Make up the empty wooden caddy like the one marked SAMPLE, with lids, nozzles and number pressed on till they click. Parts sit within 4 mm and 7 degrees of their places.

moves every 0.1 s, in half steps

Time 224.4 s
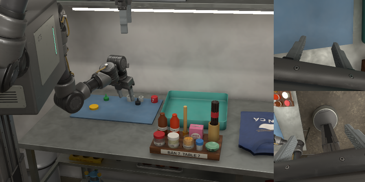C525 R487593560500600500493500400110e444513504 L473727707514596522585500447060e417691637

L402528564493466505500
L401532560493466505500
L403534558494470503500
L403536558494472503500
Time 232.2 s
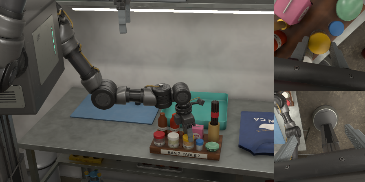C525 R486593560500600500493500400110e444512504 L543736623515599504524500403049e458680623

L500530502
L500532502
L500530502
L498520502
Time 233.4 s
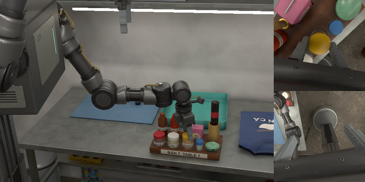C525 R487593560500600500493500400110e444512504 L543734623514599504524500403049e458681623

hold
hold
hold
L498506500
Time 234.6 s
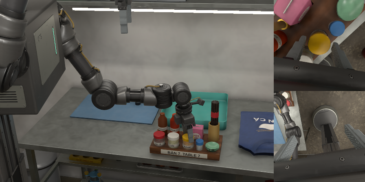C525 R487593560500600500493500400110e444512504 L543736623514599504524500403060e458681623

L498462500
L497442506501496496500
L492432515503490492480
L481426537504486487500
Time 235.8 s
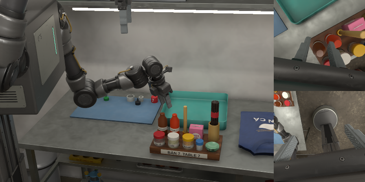C525 R487593560500600500493500400110e444512504 L520715661527594519558500419040e435687643

L435524602503472495500
L435528602504472497500
L433534600506472497500
L434538596506472497500
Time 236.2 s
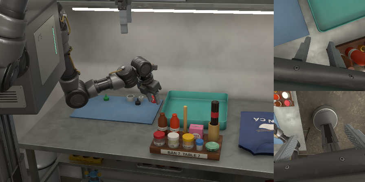C525 R487593560500600500493500400110e444512504 L508721681525593526573500431040e424689645

L434540594504474497500
L434540594502474500500
L432540594504476499500
L432540592504476499500
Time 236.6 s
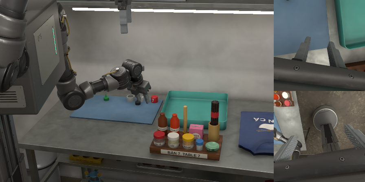C525 R487593560500600500493500400110e444512504 L494729700521593531583500445040e419690643

L430538590504478499500
L430534592502478500500
L428532591502480500500
L426528591502480500500
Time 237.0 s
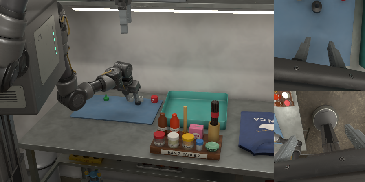C525 R487593560500600500493500400110e444512504 L480735718516592535591500458040e420690641

L422522592502482500500
L422514592502482500500
L420510592502484500500
L419506588500484500500
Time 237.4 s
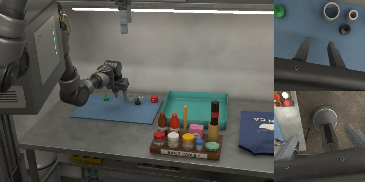C525 R487593560500600500493500400110e444512504 L464739736512592537595500469040e422689645

L419502588500486500500
L422498581500488500500
L427496573500488500500
L440494561500490500500
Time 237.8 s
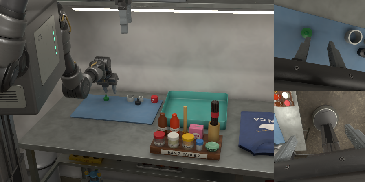C525 R487593560500600500493500400110e444512504 L449738752510592538597499477040e423686655

L454496545498492502500
L470504528
L484512514498498502500
hold
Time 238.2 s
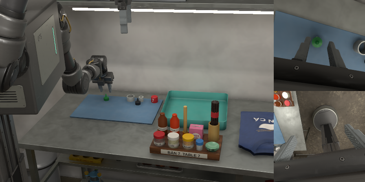C525 R487593560500600500493500400110e444512504 L444740758508593537598500480040e422683662

L500504500
hold
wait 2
L498508498
L495518497500500498500
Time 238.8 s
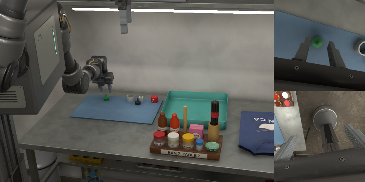C525 R487593560500600500493500400110e444512504 L444740758507593537598500480040e422683662

L495530497
L498536498
L500538500
L500534500
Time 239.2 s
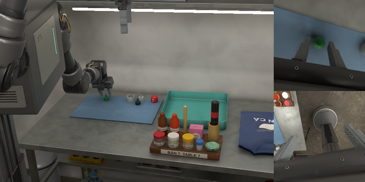C525 R487593560500600500493500400110e444512504 L443747757508593537598499480040e422683662

L500524500
L500514500
hold
hold
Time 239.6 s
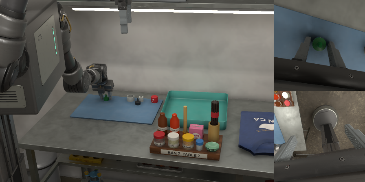C525 R487593560500600500493500400110e444512504 L443751757508593537598499480040e423682663

hold
L500500498498500500482
hold
L500500500500500500500
hold
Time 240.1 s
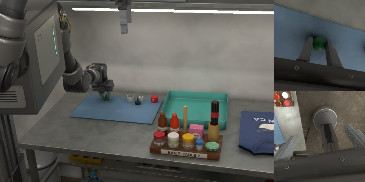C525 R487593560500600500493500400110e444512504 L443751757508593536598499480029e423682663

hold
hold
L498500500500500500492
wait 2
L500500500
hold
L500498498500500500490
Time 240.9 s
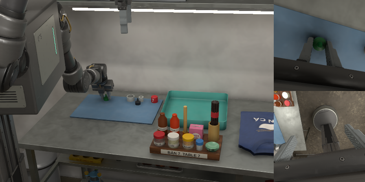C525 R487593560500600500493500400110e444512504 L443751757508593536598499480029e423682663

L503488495
L509476489
L519468473500502500500
L528468454
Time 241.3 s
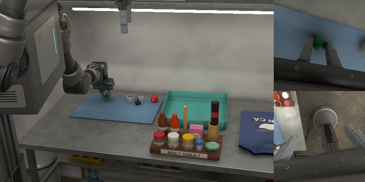C525 R487593560500600500493500400110e444512505 L445747755508593536598499479029e423684660

L539470434500504500500
L548470423500504500500
L557468413500506500500
L560468411500508500500
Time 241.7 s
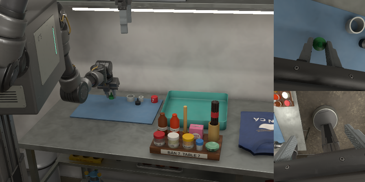C525 R487593560500600500493500400110e444512505 L454741741509593536597500477029e421688648

L564466408500510500500
L562464409500512500500
L564462408500514500500
L564460408500518500500
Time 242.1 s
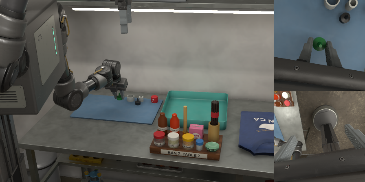C525 R487593560500600500493500400110e444512505 L466733722512592536595500469029e415691640

L564458410500518500500
L567456412500520498500
L567456414498520498500
L569458414498520500500
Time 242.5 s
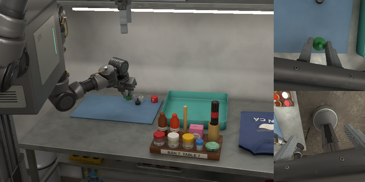C525 R487593560500600500493500400110e444512505 L479725704517592534590499457029e409690642

L567460414500518500500
L569464412500518500500
L568466410500516500500
L568470410500514500500
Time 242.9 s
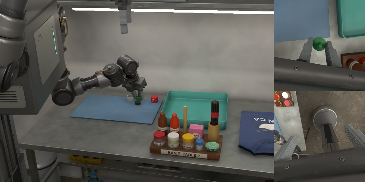C525 R487593560500600500493500400110e444512504 L492718687520592532585500447029e409687652

L570476410500512500500
L572482407498510500500
L568486410
L567490412498504500500
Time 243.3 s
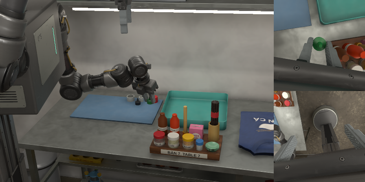C525 R487593560500600500493500400110e444512505 L506714668522593531581500442029e420685658

L558494421
L550498435
L536504453
L524508468
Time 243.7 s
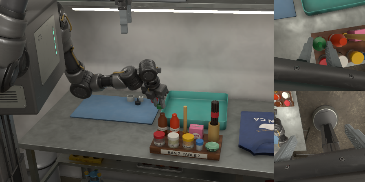C525 R487593560500600500493500400110e444512505 L515714654522593530581500441029e431683657

L512508484
hold
hold
hold
hold
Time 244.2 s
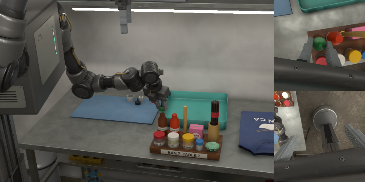C525 R487593560500600500493500400110e444512504 L517715652522593530581500441029e433683656

L500506500
L502512500
L502514498
L500514498
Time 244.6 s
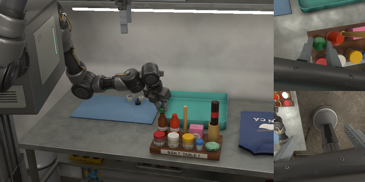C525 R487593560500600500493500400110e444512504 L517717652522593530581500441029e433684656

L500514500
L500516500
L500516500
L500518500
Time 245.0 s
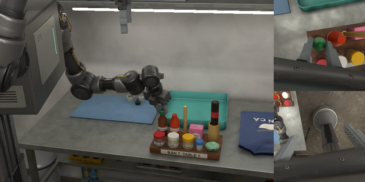C525 R487593560500600500493500400110e444512504 L517719652522593530581500441029e432684655

L500518500
L500524500
L500528502
L500532502499502504500
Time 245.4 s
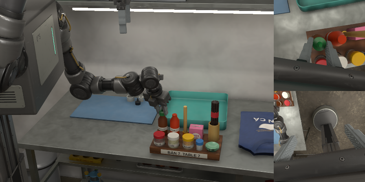C525 R486593560500600500493500400110e444512504 L517720652524592531581499441029e432684655

L500534502
L500536502
hold
hold
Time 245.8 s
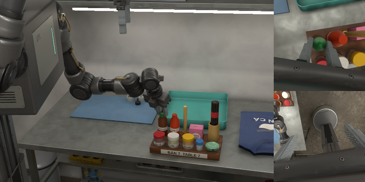C525 R486593559500600500493500400110e444512504 L517722652523592531580499441029e432684655

hold
L500514502498500502500
L500502500500500500511
L502500500
hold
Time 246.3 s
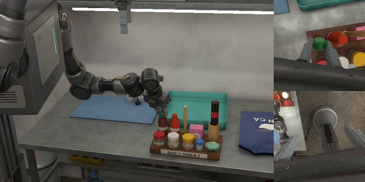C525 R487593560500600500493500400110e444513504 L517722652523592531580500441033e431684656

hold
L498494498
L498480498
L500464500
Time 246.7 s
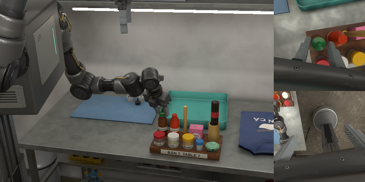C525 R487593560500600500493500400110e444512504 L517720652523592531580499441040e432684656

L500450502
L501446504
L501452510
L499466522
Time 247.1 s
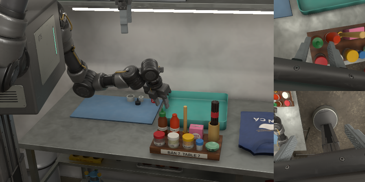C525 R487593560500600500493500400110e444512504 L518711653523592531580499440040e434683658

L498480545
L497492567500498502500
L496502587498496502500
L492508602498496502500
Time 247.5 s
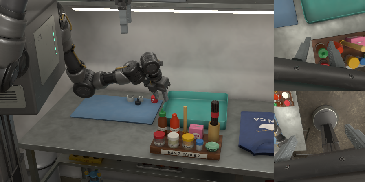C525 R487593560500600500493500400110e444512504 L517708665522593530581500441040e433683658

L487514611498496502500
L481518614498494502500
L475524610498492502500
L471528609498490502500
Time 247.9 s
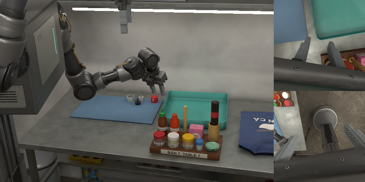C525 R487593560500600500493500400110e444512504 L514712687520594529583500444040e432684654

L466534606496490503500
L462538604496492503500
L457544601496494503500
L453546599496494503500
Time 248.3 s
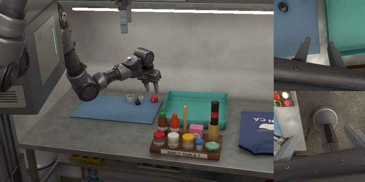C525 R487593560500600500493500400110e444512504 L507719707516595527586500449040e434685652

L451548596496496503500
L450550592
L451552587498502502500
L453552585498502502500
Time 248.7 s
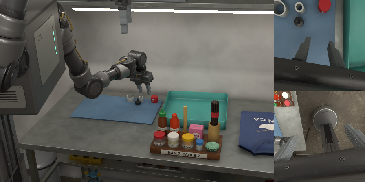C525 R487593560500600500493500400110e444512504 L497729725515596524587499450040e438683654

L458546574498504502500
L462540564498504502500
L472532546
L480526531500502502500
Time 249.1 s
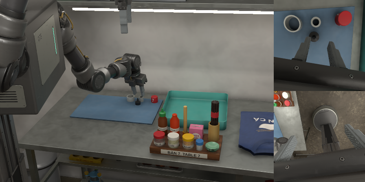C525 R487593560500600500493500400110e444512504 L489738738514597522585500448040e440680661

L490516516500502500500
hold
hold
L500498500
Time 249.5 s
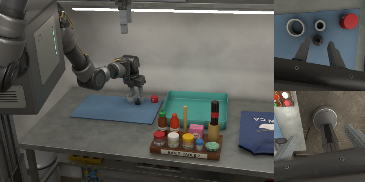C525 R487593560500600500493500400110e444512504 L488740740514597522585500447040e440679663

hold
L498504500
L498512500
L498524498500500502500
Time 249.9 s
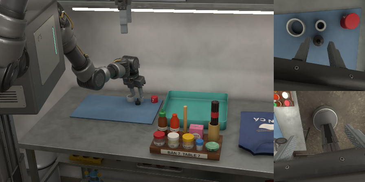C525 R487593560500600500493500400110e444512504 L488742741514597522585500447040e440679663

L498532498
L498538498
L500538500
L500530500
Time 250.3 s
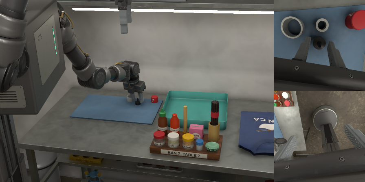C525 R487593560500600500493500400110e444512504 L488749740513597522585500447040e440678664

L500518500
L500510500
hold
hold
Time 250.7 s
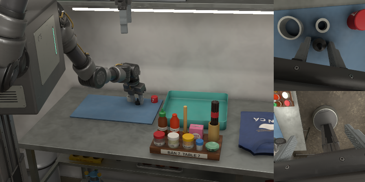C525 R487593560500600500493500400110e444512504 L488751740513597522585500447040e441677665

hold
L498500498500500500482
hold
L500500500
hold
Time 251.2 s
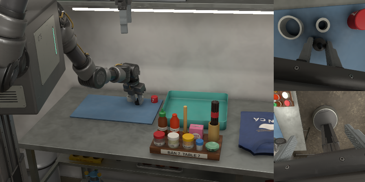C525 R487593560500600500493500400110e444512504 L487751740513597522585500447029e441677664

hold
L500500500500500500492
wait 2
L501486496500500500490
L505470489
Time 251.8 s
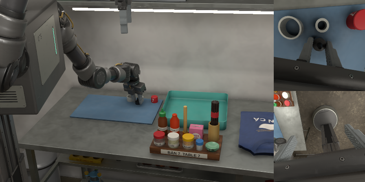C525 R487593560500600500493500400110e444512504 L488749740513597522585500447029e441678664

L515462474
L524460456502502500500
L534458437
L542458424500504498500
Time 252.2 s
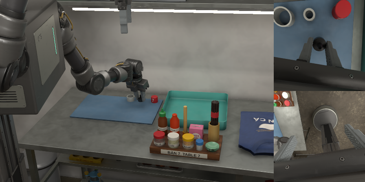C525 R487593560500600500493500400110e444512505 L493741731514596523584501446029e439681657

L549456413500504500500
L550456406500506500500
L551454402498510500500
L549454402498512500500
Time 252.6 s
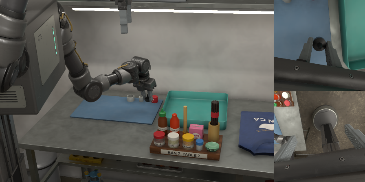C525 R487593560500600500493500400110e444512505 L503732712515596522581500442029e437685649

L549454402498514500500
L549456400498514500500
L549458400498516500500
L547460401498516500500
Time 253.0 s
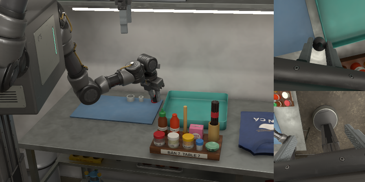C525 R487593560500600500493500400110e444512505 L512724692517597520575500434029e436686646

L547462399498516500500
L548464396498516502500
L548468396498516502500
L546472397498514500500
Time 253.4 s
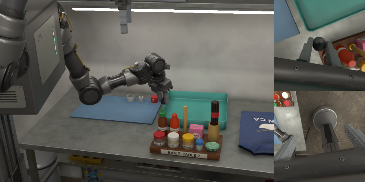C525 R487593560500600500493500400110e444512505 L521717672518597517568501427029e439686645

L544478397500512500500
L541482403500510500500
L537486414500508498500
L531492429
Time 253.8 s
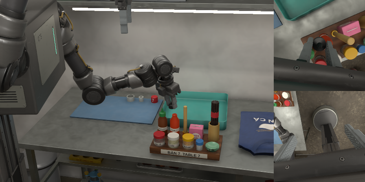C525 R487593560500600500493500400110e444512505 L529714653519597516563501423029e444684643

L520504453500504498500
L511514476
L505514489
hold
